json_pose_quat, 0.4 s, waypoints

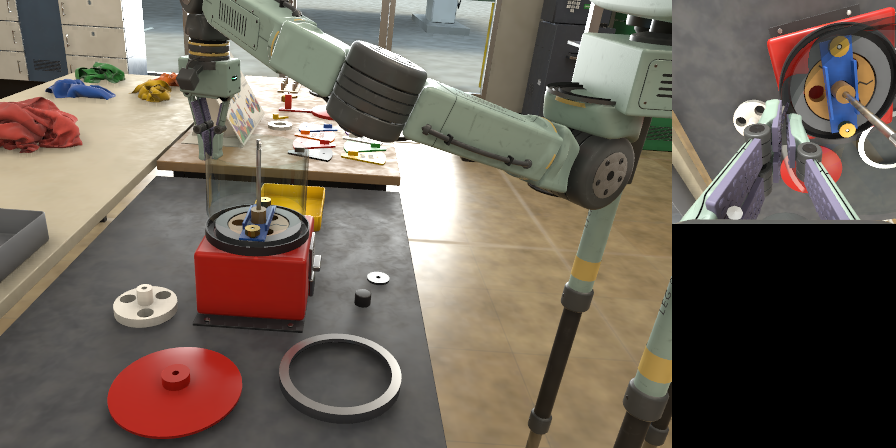R 793 -101 267, 0 0 -100, -97 24 0, 3. Base. Camera 568 794 554, 1 -91 -42, -100 -4 6
{"arm": {"position": [0.793, -0.101, 0.267], "rotation": [0.001, -0.618, 0.786, -0.002], "gripper": 0.003}, "base": [0.000, 0.000, 0.000]}

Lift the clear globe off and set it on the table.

{"arm": {"position": [0.792, -0.099, 0.357], "rotation": [0.000, -0.619, 0.786, 0.001], "gripper": 0.000}}
